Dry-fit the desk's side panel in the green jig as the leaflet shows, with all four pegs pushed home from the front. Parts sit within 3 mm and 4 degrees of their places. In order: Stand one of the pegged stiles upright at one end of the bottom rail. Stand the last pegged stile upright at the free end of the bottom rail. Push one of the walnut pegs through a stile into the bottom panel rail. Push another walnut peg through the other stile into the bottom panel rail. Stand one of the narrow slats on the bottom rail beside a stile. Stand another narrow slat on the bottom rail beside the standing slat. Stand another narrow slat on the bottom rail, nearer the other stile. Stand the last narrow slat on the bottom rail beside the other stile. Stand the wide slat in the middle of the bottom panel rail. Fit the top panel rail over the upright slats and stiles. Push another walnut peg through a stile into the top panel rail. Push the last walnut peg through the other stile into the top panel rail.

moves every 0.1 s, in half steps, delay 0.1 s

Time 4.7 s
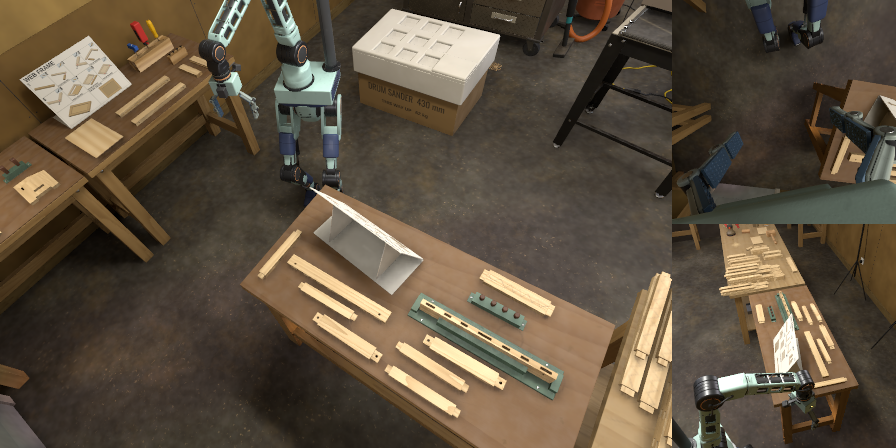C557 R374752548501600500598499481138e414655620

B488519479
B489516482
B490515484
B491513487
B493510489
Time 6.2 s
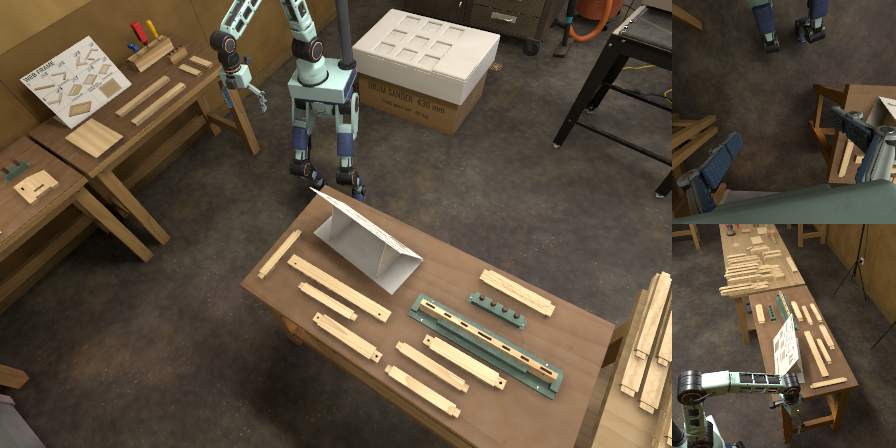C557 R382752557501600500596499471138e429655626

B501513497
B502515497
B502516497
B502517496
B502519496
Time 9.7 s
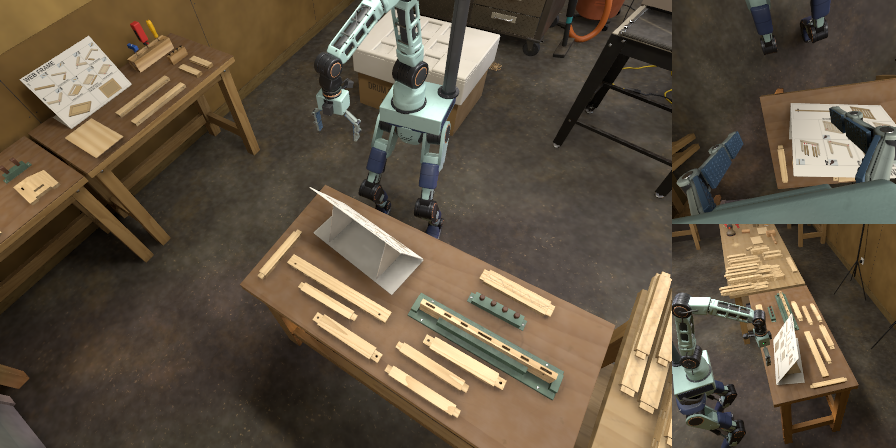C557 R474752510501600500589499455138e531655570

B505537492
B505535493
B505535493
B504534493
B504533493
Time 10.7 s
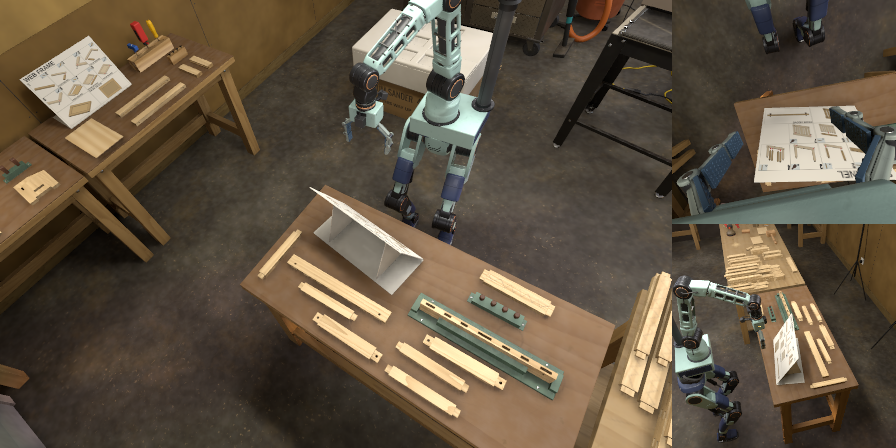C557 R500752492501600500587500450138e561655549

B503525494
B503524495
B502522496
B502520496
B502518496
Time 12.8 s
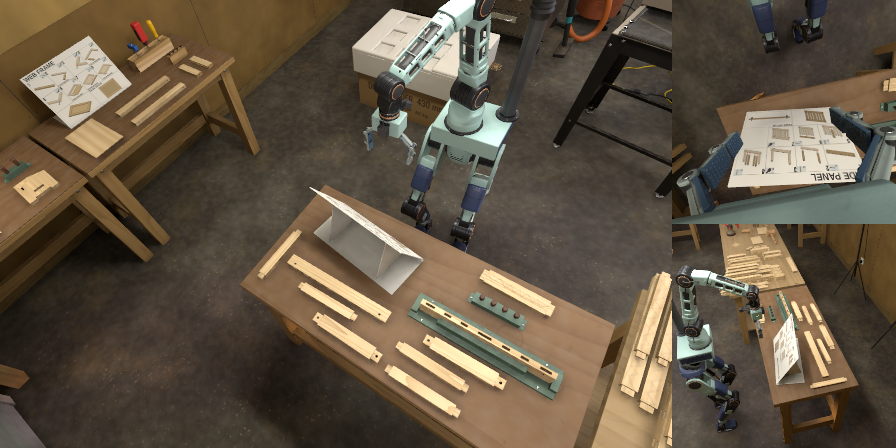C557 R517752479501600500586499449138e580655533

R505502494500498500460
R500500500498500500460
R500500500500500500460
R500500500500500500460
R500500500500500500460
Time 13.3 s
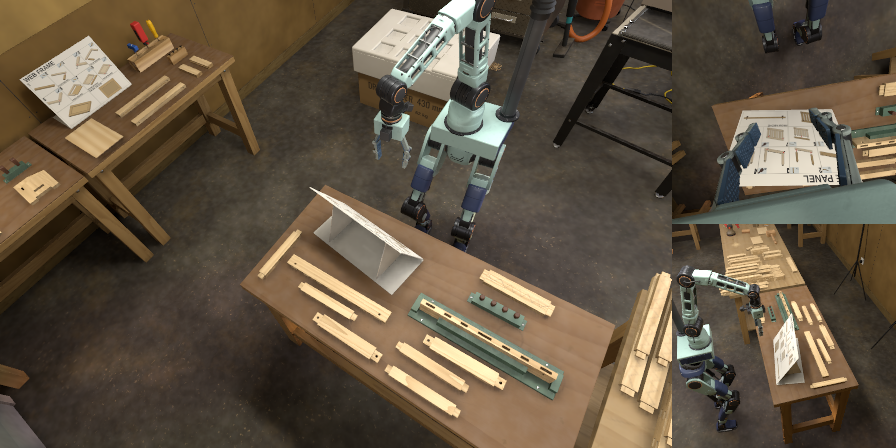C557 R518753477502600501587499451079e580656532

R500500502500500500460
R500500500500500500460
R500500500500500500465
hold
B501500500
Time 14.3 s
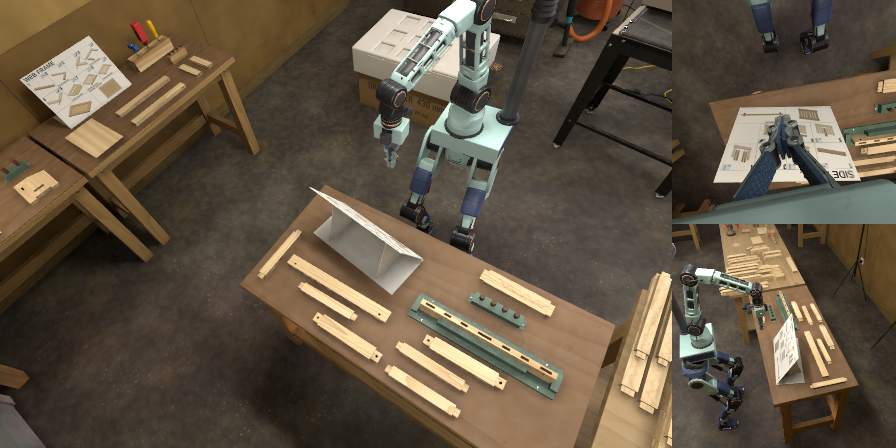C557 R518753471502600501587499451000e579656526

B550523500
B555525500
B559526500
B559527500
B558527500
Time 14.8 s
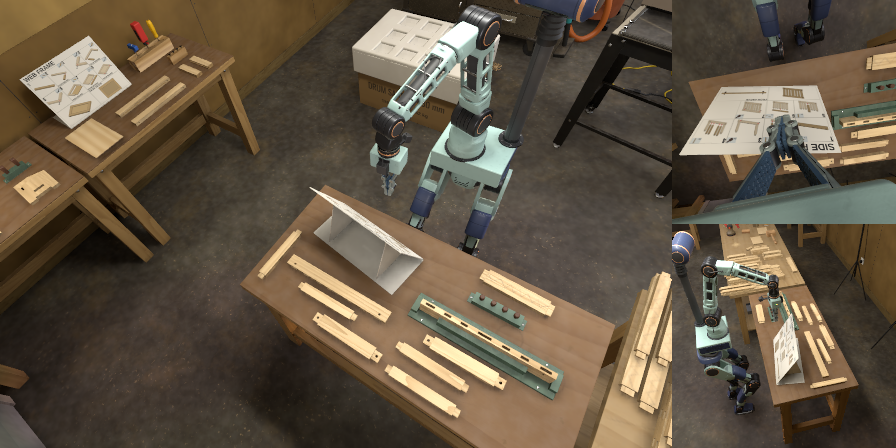C557 R513753440502600501587499451000e574656495

B557526500
B552523500
B547521500
B540518500
B530513500
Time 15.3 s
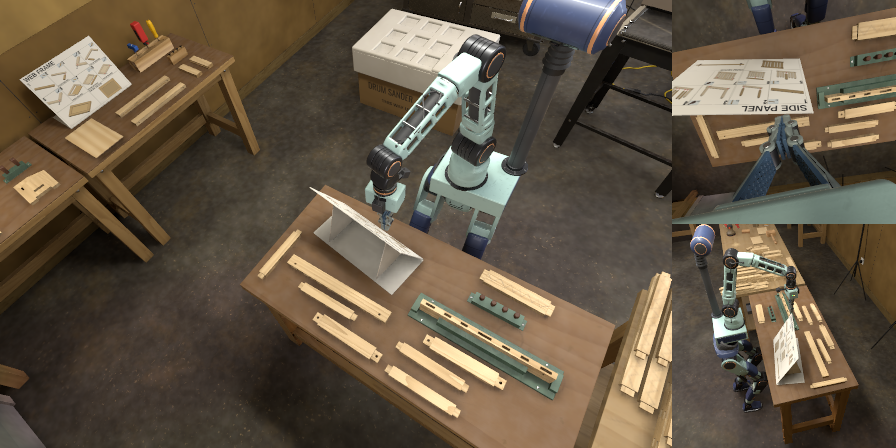C557 R509753407502600501587499451000e570656462

B521509500
B510505500
hold
hold
hold
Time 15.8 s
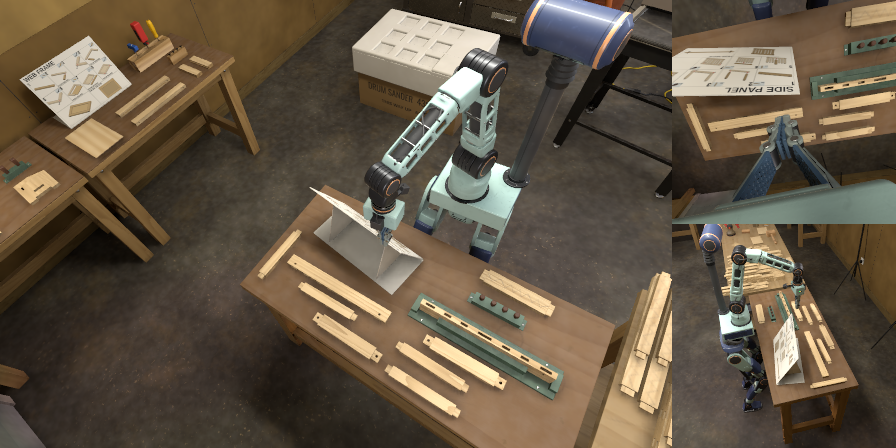C557 R507753396502600501587499451000e568656452

hold
R502502496
R514516481500498500500
R528534462502494498500
R541548447504482496500
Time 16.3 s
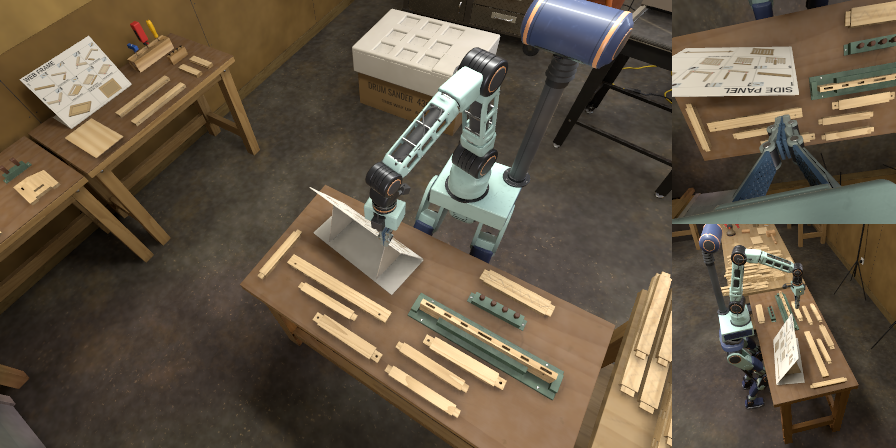C557 R509754395502600501588499452000e568656451

R549556442505468494500
R551562442507460495500
R551564442506456497500
R552566440508454499500
R552566440508456501500
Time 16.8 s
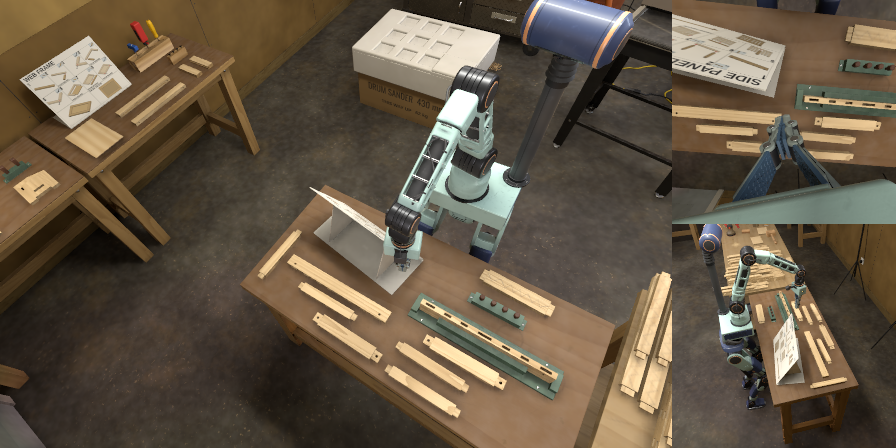C557 R521770380505600508598497480000e562660439

R552566440508456503500
R551564444510458505500
R554564441511458507500
R554564441511458509500
R554564439511458511500
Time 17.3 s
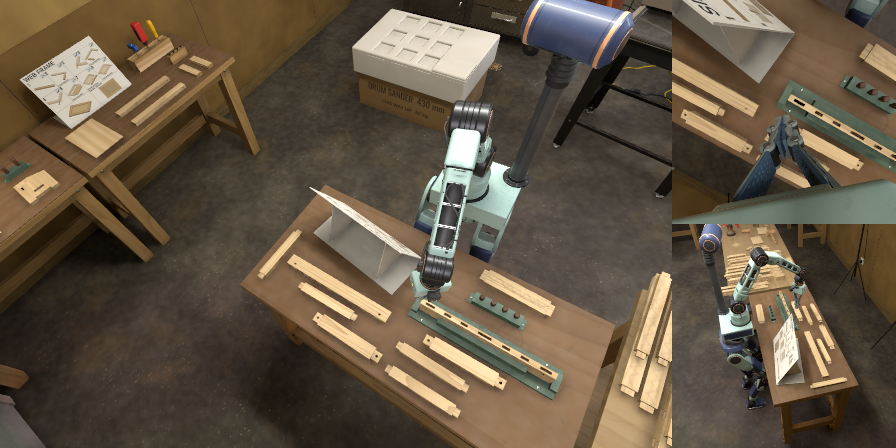C557 R536788364496598519598500521000e558668421

R552560438513460511500
R552558438515460511500
R556558439515460513500
R558556437517460516500
R556554437519460516500
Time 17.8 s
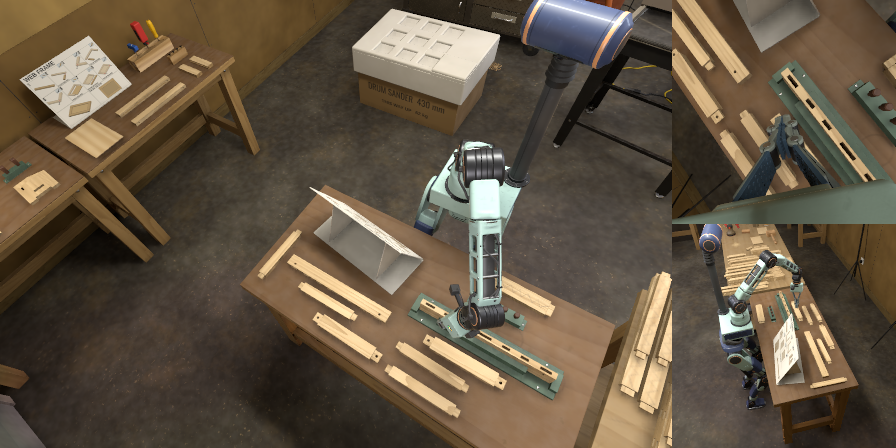C557 R551804348477593527582504557000e566685398

R558552435519462516500
R556550437519464516500
R545554450515472511500
R529558468509484507500
R513554485504492504500
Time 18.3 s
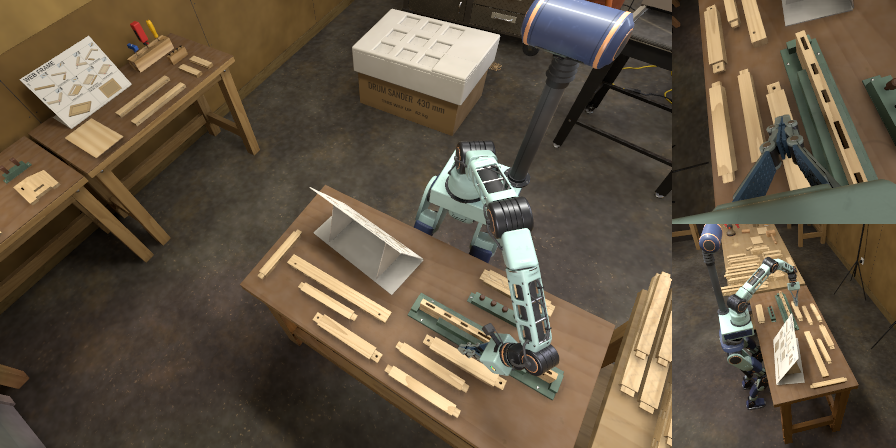C557 R565819331455583532559501581000e582710380

R503544494
R498526500
hold
R500500500
hold
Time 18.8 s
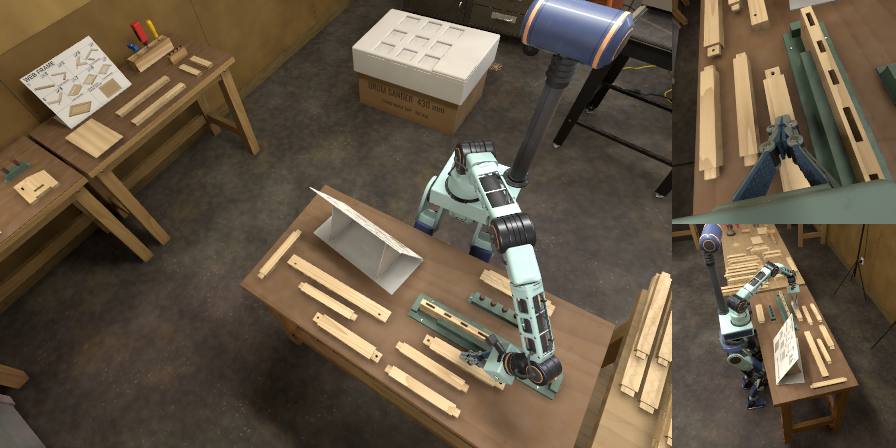C557 R567828329452582532556500583000e585720377

hold
R496508498
R492516497
R492518499
R496512500500500498500
R500508500
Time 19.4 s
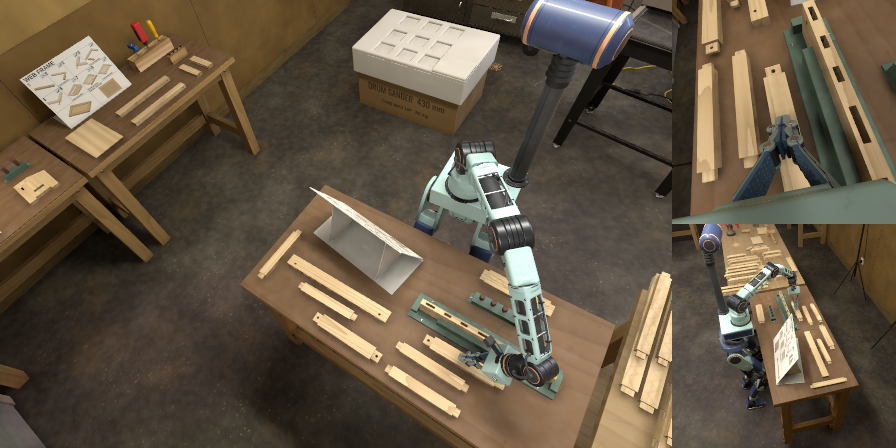C557 R566831329452582532556500583000e584722376

R500508498
R496508496
R495508491
hold
R500506500
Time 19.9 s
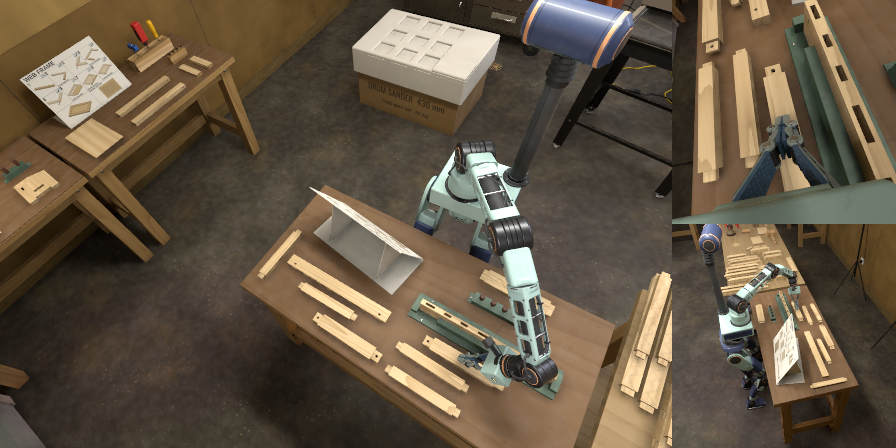C557 R565831328453582532556500583000e584723376

R500496500
R500486500
R500486500
R500494500
hold
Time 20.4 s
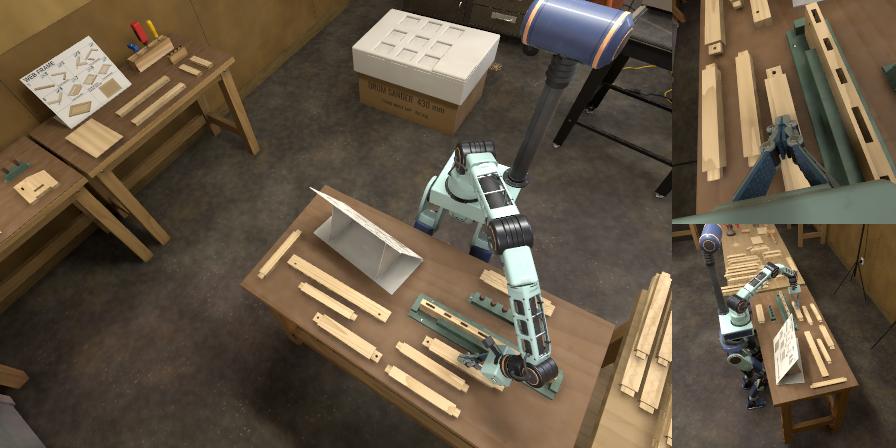C557 R565829328453582532556500583000e584721376

hold
R496494504500500500540
R491490505500500500540
R494492503500500500540
R498498502500500500540
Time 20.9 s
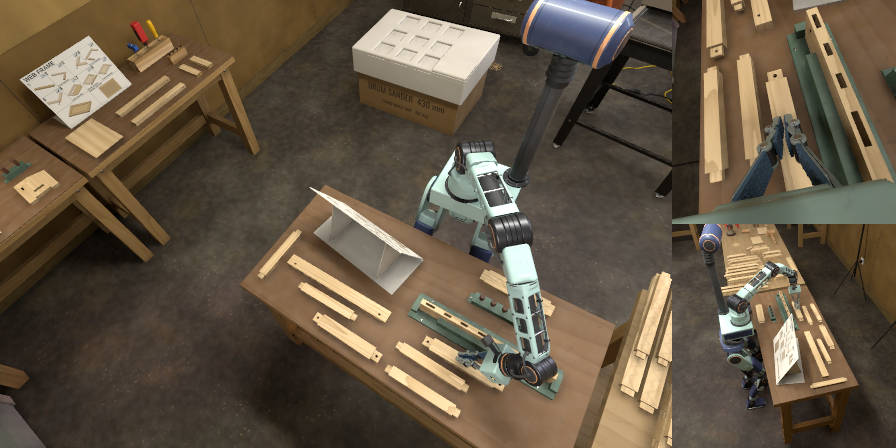C557 R564828329453582532556500583010e583720377

R500500500500500500537
hold
hold
hold
R498508502500500502500
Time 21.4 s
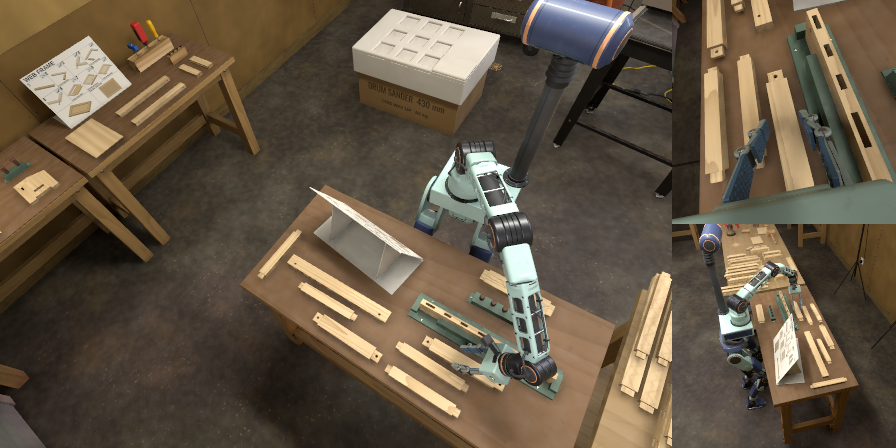C557 R564827329453582532556500583054e583719377

R494516503
R491524505
R491528507
R493524505
R496516504
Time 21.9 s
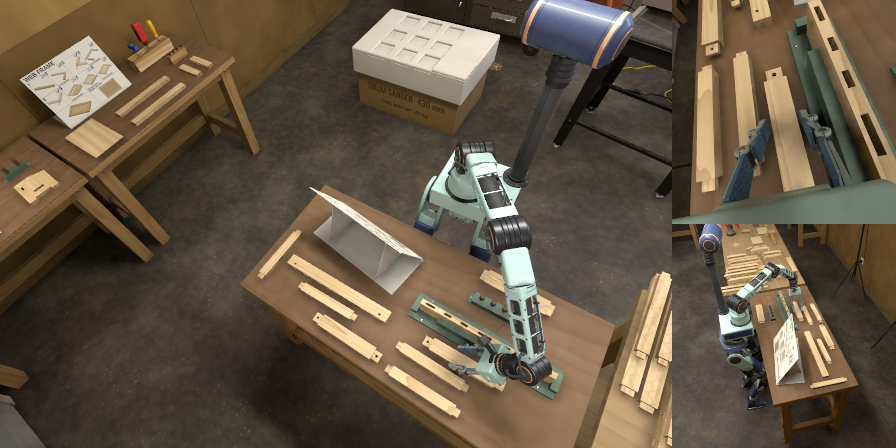C557 R562833330452582532556500583054e583722376

R498508502
hold
hold
R500500500500500500460
R500500498500500500460
R500500498500500500460
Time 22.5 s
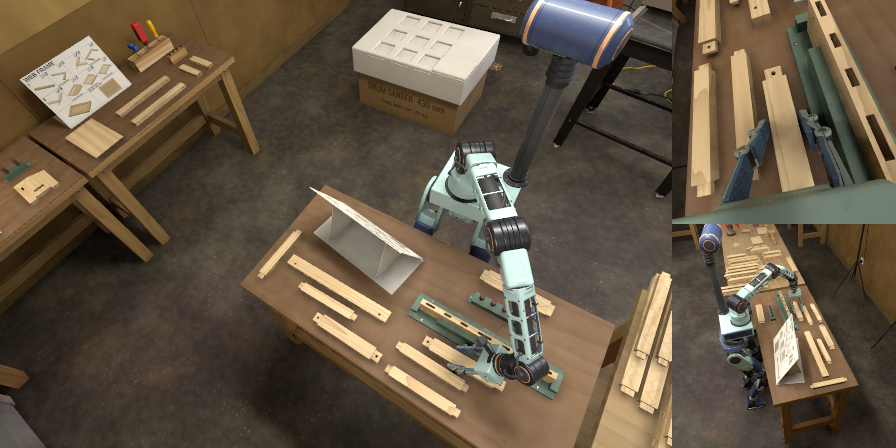C557 R562834330452582532556500583052e582723376

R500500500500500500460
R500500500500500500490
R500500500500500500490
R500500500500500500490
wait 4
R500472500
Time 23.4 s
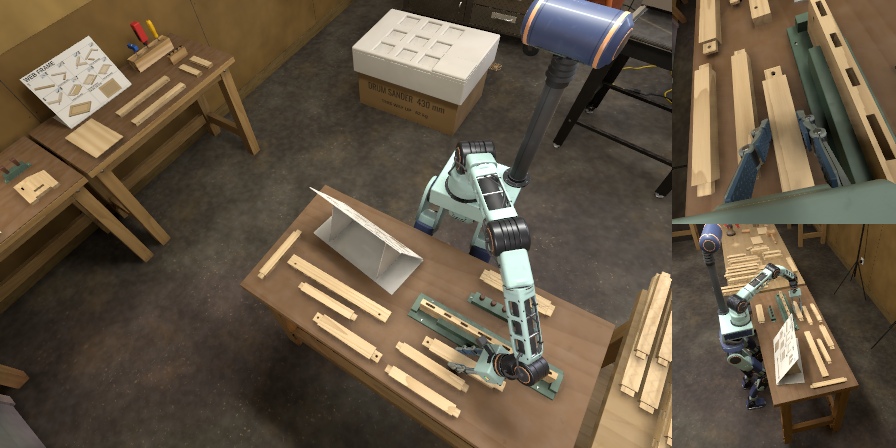C557 R562834330452582532556500583044e582723376

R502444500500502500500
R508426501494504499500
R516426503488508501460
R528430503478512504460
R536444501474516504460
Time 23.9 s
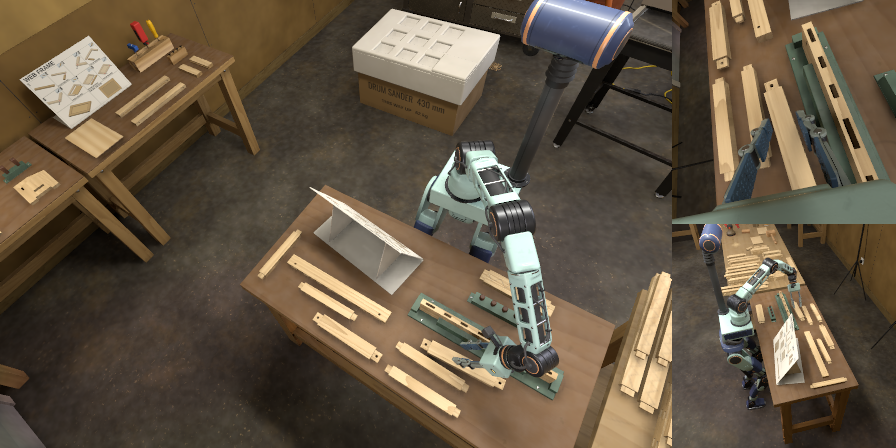C557 R564818330453584528559507580041e583710380

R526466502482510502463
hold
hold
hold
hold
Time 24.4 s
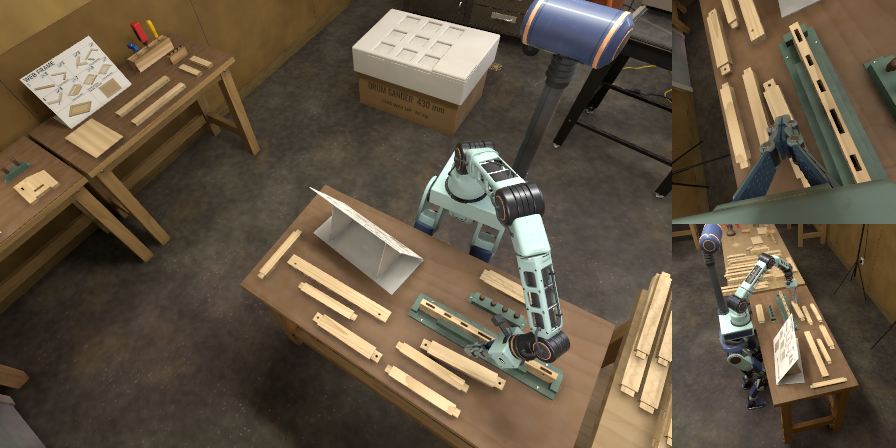C557 R568813331453586521563516576000e585700385

R474496504502500500540
R443496509504500502540
R415502512508498505540
R404510513512498505540
R398514515514498505540
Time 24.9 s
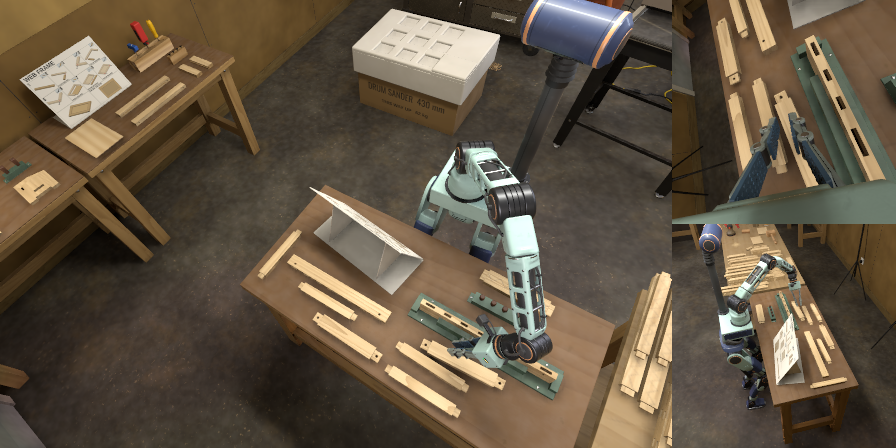C557 R555813333451584524562514577026e581700385

R398514517514498505532
R398514517513498507500
R400514515515496507500
R398514517516496505500
R398510519514496505500
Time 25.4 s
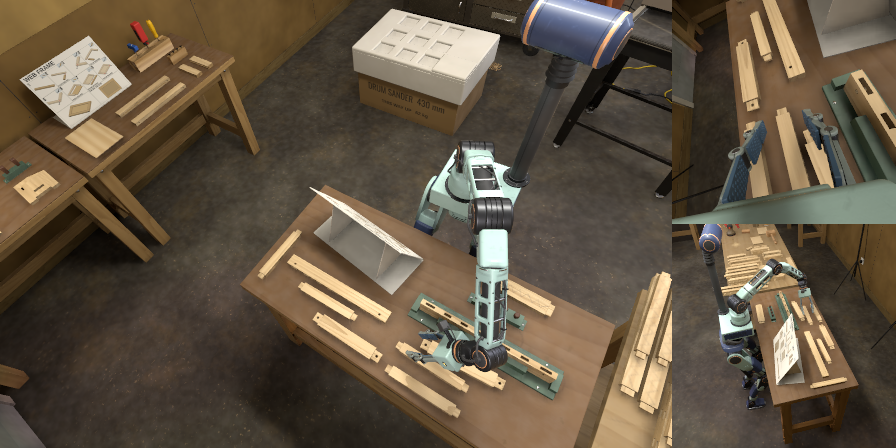C557 R527817337446577535560506580065e570708382

R398506521510496505500
R400504521508496505500
R400504523508496503500
R398504523506498503500
R398504523502498502500
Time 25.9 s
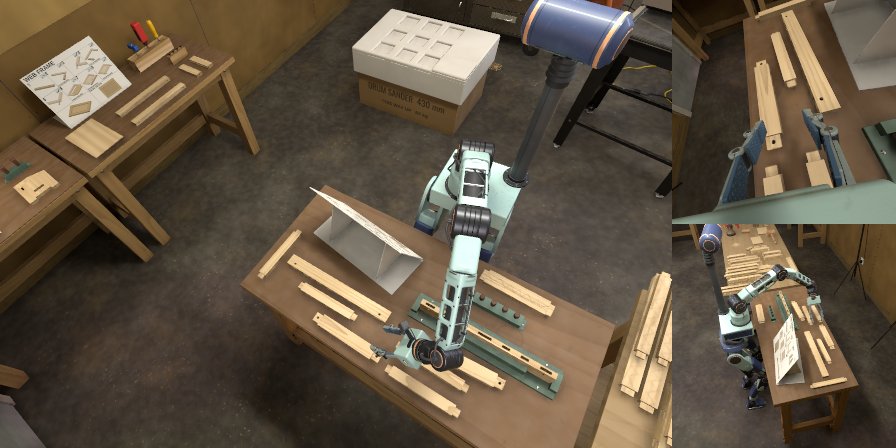C557 R499818343443572540558500582065e559714382

R401508525502498502500
R411516524
R428530522
R454538516
R477538512
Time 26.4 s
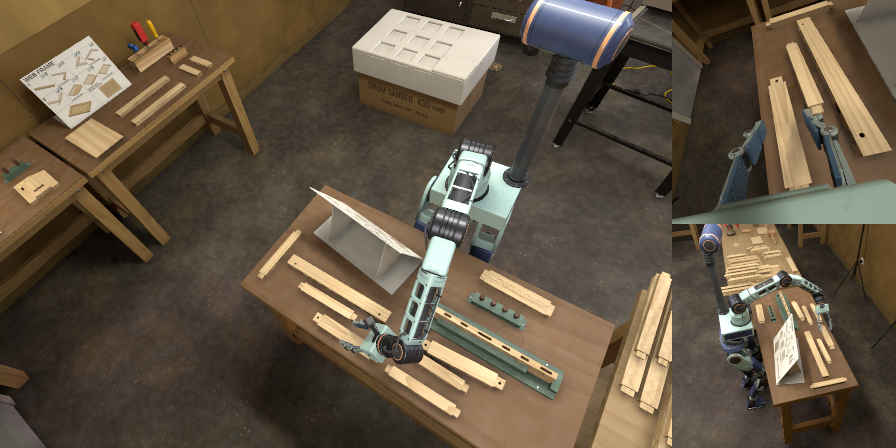C557 R475823349442571541557500582065e547721384

R489524505
R498508502
hold
hold
hold
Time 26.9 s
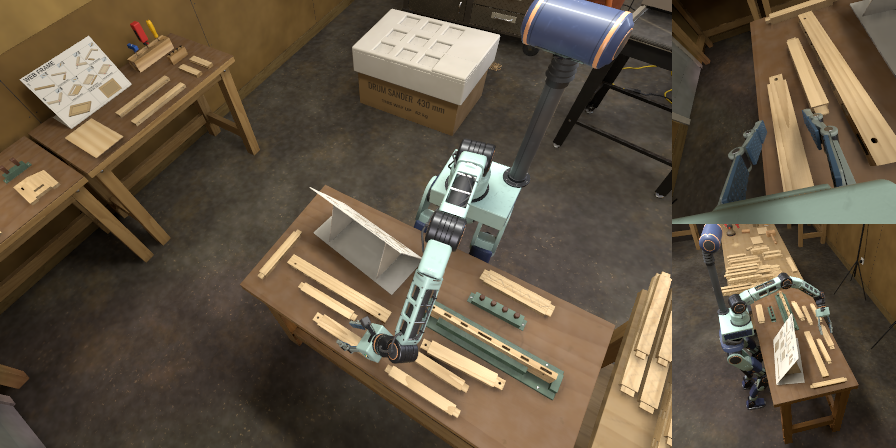C557 R473828350442571540557500582065e545725384

R498508500
R498518500
R494526503
R491528505
R491524507
R494516503
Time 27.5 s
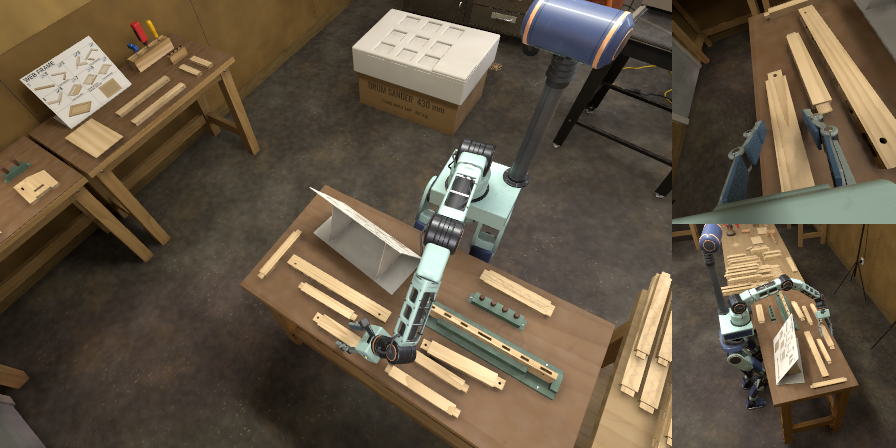C557 R472833350442571540557500582065e544729383

R496508502
hold
hold
R502500500500498500460
R502500500500498500460
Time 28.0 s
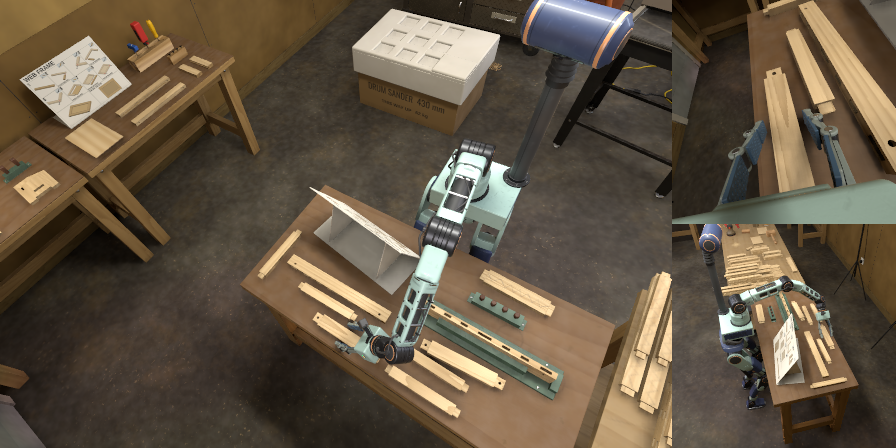C557 R471835351442571540557500582065e544730383

R500500498500500500460
R500500500500500500460
R500500500500500500460
R500500500500500500490
R500500500500500500490
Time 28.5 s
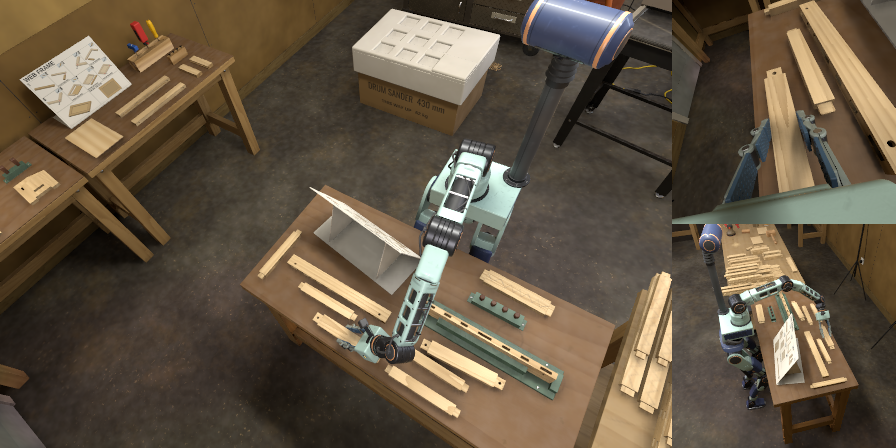C557 R471835351441571540556500583044e544730383

R500500500500500500490
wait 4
R500474500
R502446500
R514434501498502500500
R530440503496502500500
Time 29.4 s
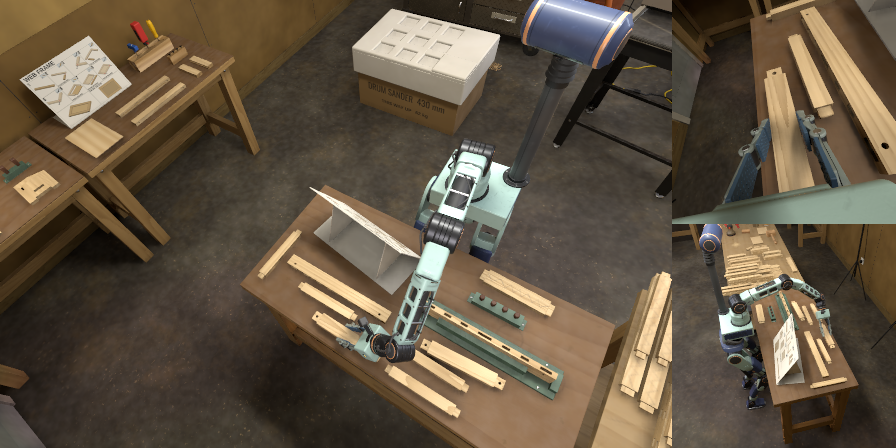C557 R471829351441571540556500583044e545725384

R550456499492504503500e525438510
R562470498485508507500
R544486498
R514494499
R500500500500502500500
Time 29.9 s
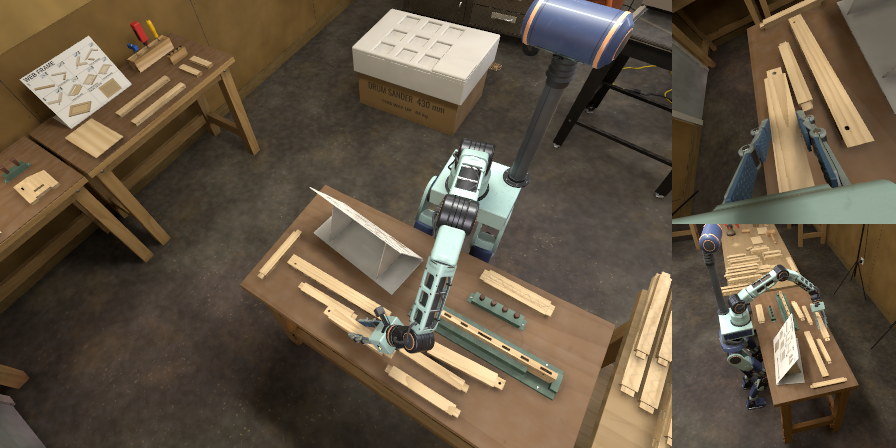C557 R483819351440572535559509580044e551710386

hold
R500500500
R504498500498500500500
R533490495490504503500
R567478488479508506500
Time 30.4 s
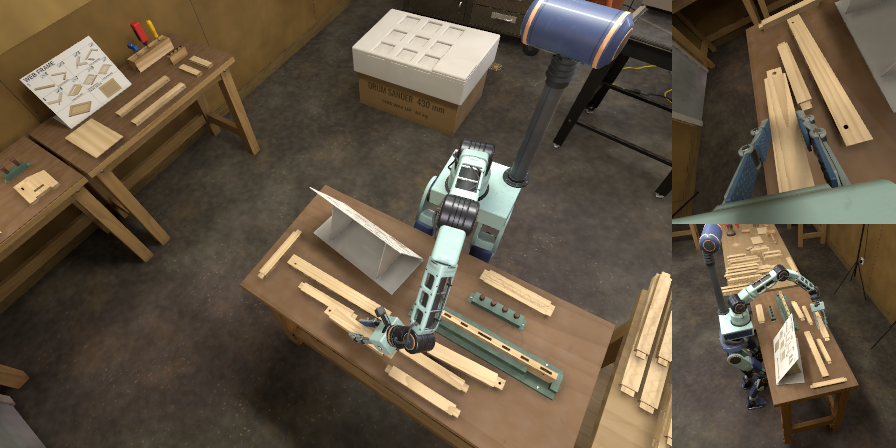C557 R484819351441572536560510580044e551710386

R588468482471510507500
R594466480467512507500
R597466477465514507500
R597466475465512505500
R597464473466512501500
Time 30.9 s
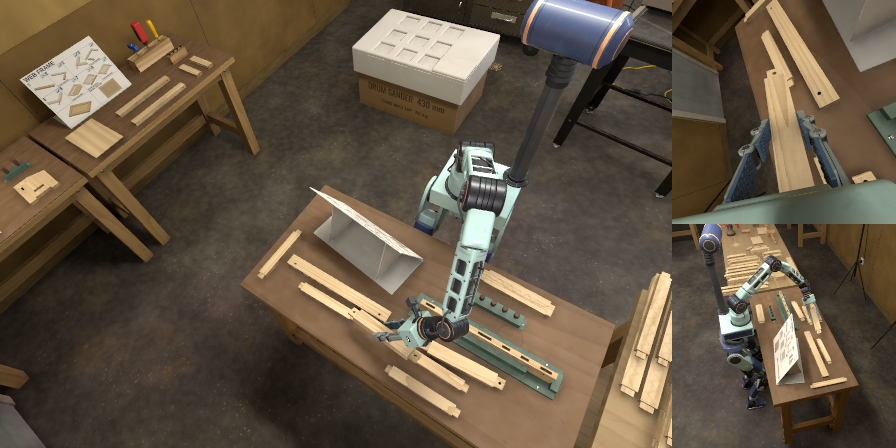C557 R506811346438576521565535568044e567694390

R597464473464512499500
R597464471464512499500
R593466470464512497500
R595464470464512495500
R595464470465512493500
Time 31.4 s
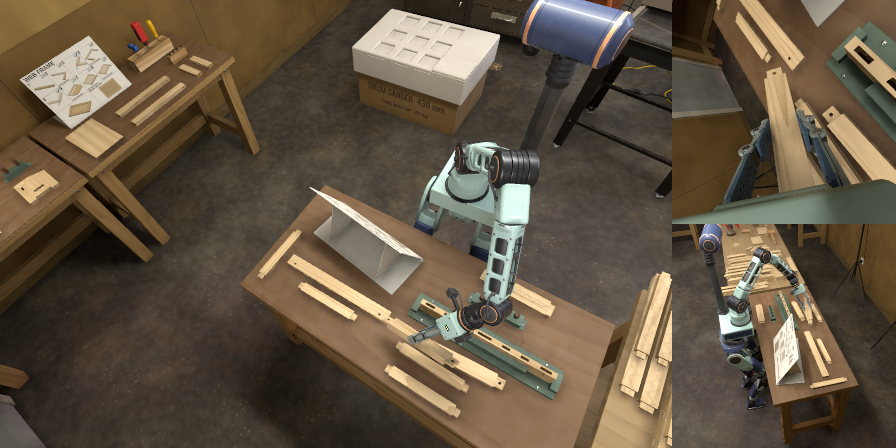C557 R532802339440580500571554544044e582682398

R595466470463512493500
R593468470465514491500
R597466471465514489500
R597468473465514487500
R597470475463514485500
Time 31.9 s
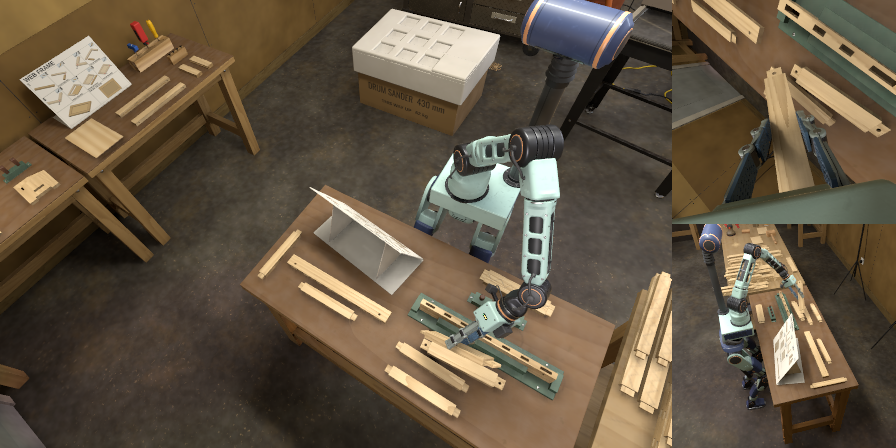C557 R559792331445581480580558515044e594674408

R597472475463516485500
R599472475463518483500
R600476477466518481500
R600478479466520479500
R604482481464522479500
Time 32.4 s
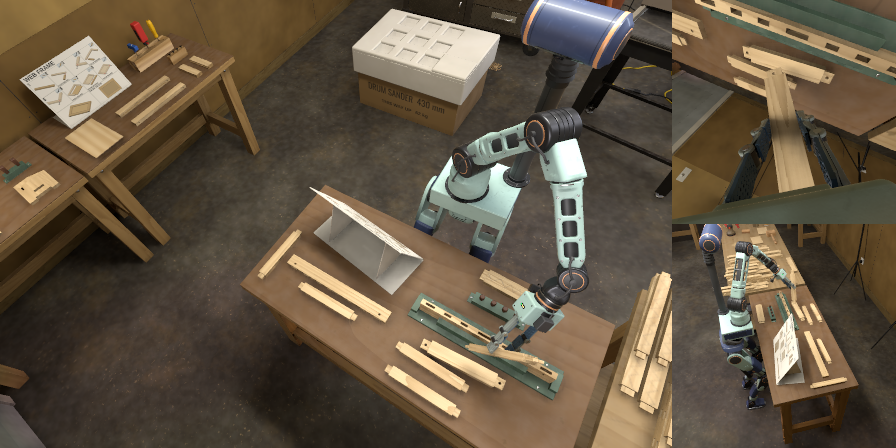C557 R585785324452579461588545483044e604671415

R606486486464522477500
R603492491466524477500
R605500495468526475500
R597508497472524477500e548520504
R576514499478520480500
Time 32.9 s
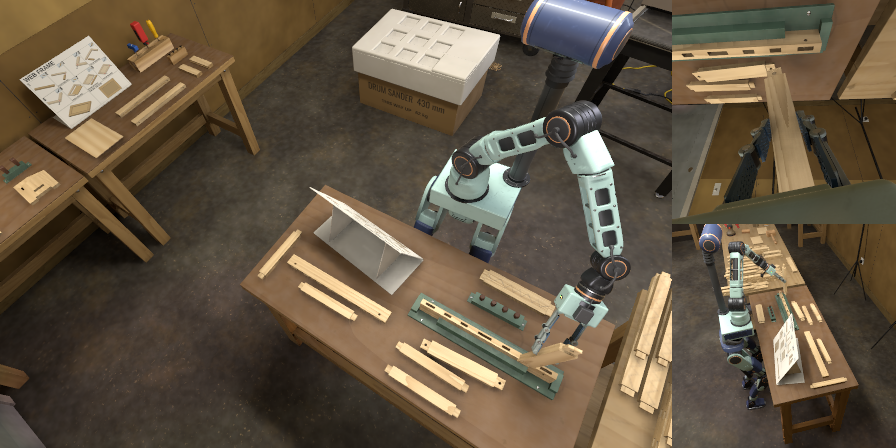C557 R614782321458573446587515453044e618673420

R548518500487512487500
R524514502495506493500
hold
hold
hold
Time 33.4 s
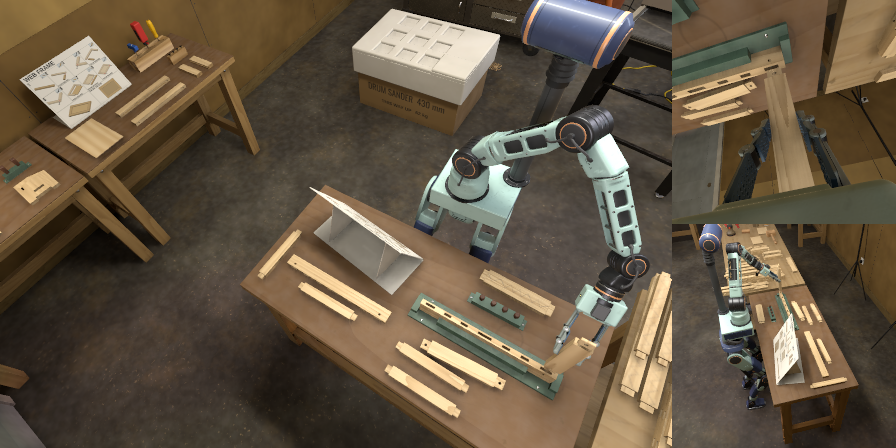C557 R626786321460571442582500443044e625677420

hold
hold
R494508499
R488516497
R490512497
hold
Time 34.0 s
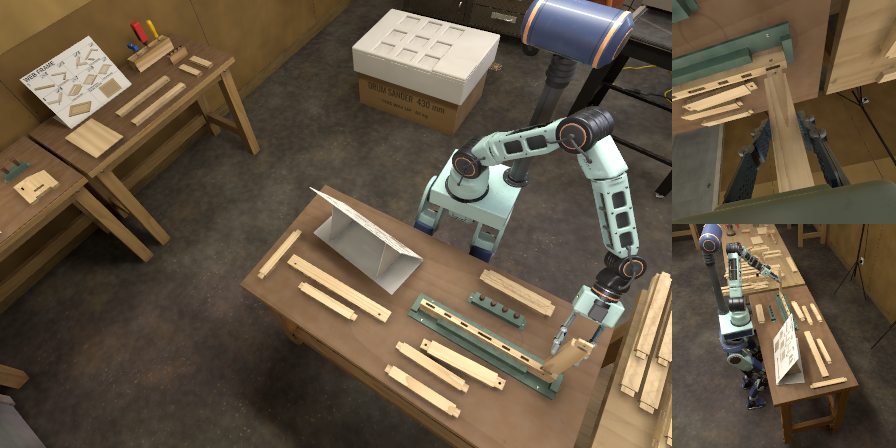C557 R625788321460571443582501443044e625678419

hold
hold
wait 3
R500502500
R502506502
R502508502
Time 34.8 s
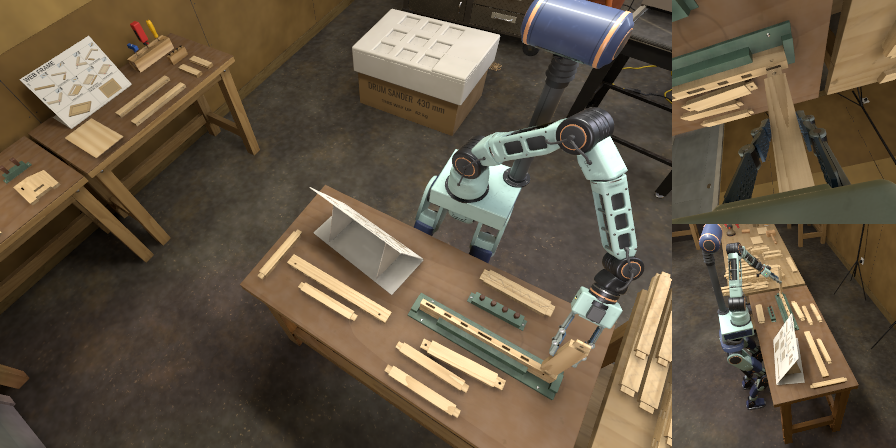C557 R624788321460571443582501443044e625678419

R502510500
R500510500
R500510500
R500506500
hold
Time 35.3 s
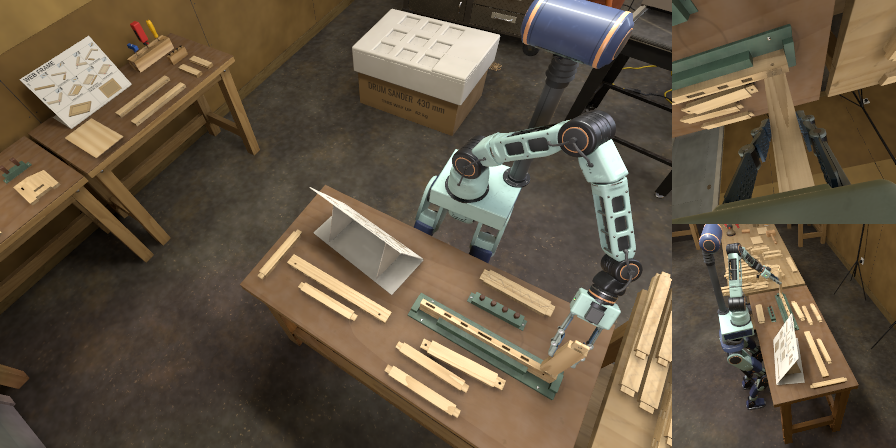C557 R625791321460571443582501443044e626680418

hold
hold
R500510500
R500520500
R500526500
R500522502
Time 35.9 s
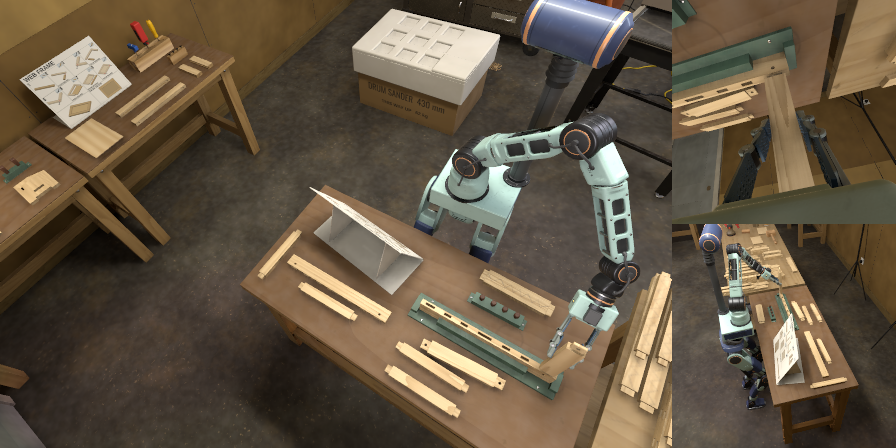C557 R625794321460571443582501443044e627681417

R500514502
R500506500500500500513
hold
hold
hold
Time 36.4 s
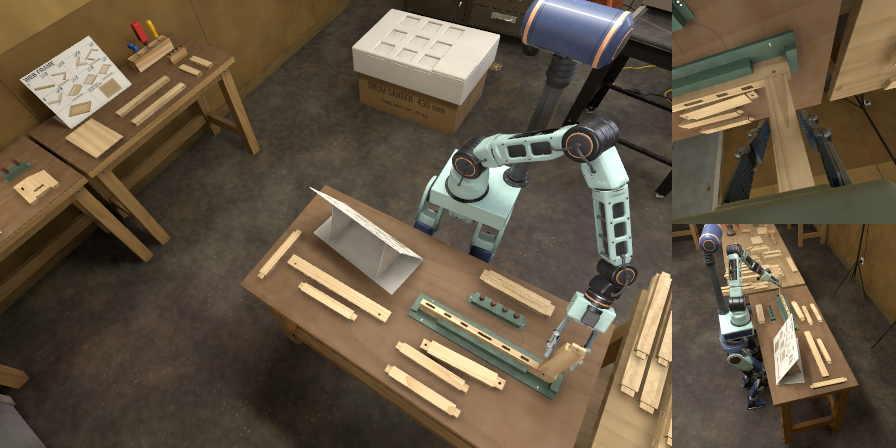C557 R624797321459571443582501443057e629683416

hold
hold
R511482515
R519464530
R522454544502504496497
R515456552505508490500
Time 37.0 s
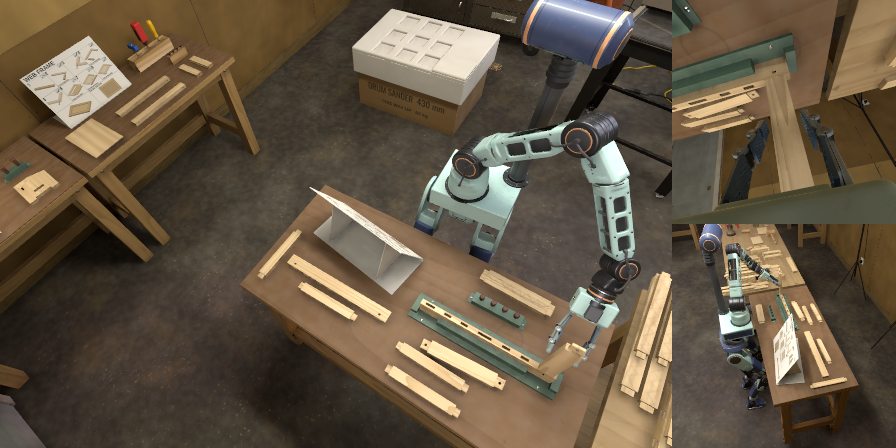C557 R627793324460571442582500443057e628680419

R497462558510516481500
R476474562515526471500
R461488551517530465500
R454498538517530463500
R451504526517530465500
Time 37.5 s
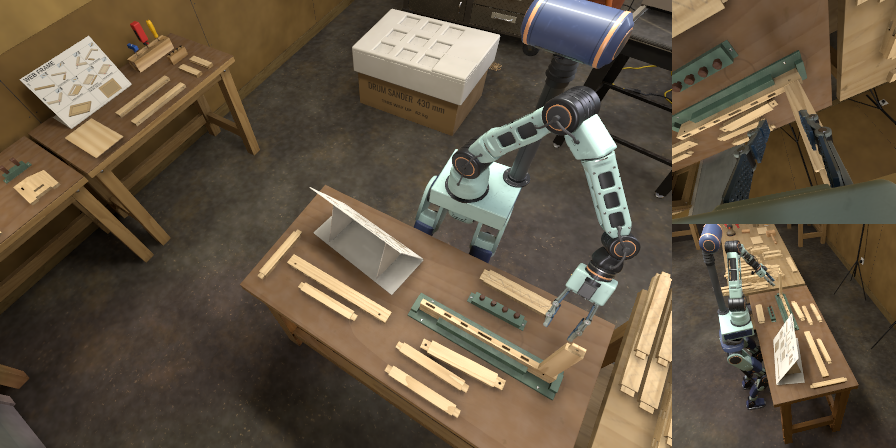C557 R624784339467584456570490429054e614668427

R448510515517532467500
R445514507515532467500
R442516503513534465500
R438520496513534465500
R437524490513532467500
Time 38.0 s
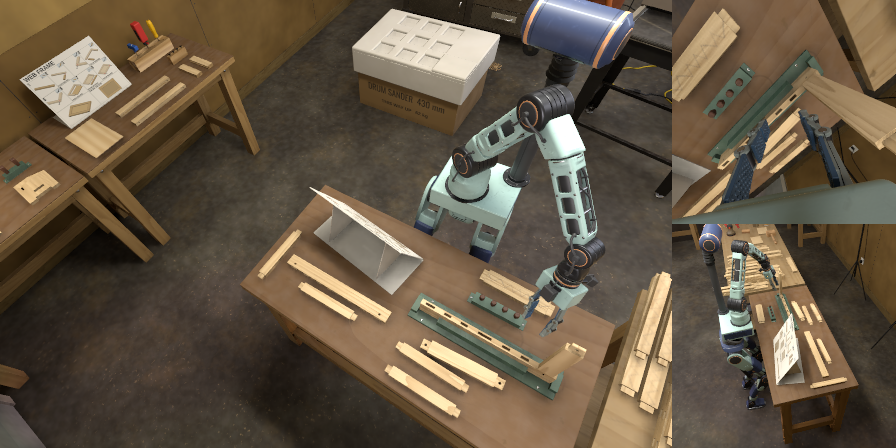C557 R610787343486596476541483410054e598664425

R435528486511532469500
R433530482509534469500
R432534478509534467500
R428538475507534467500
R428542473505534468500
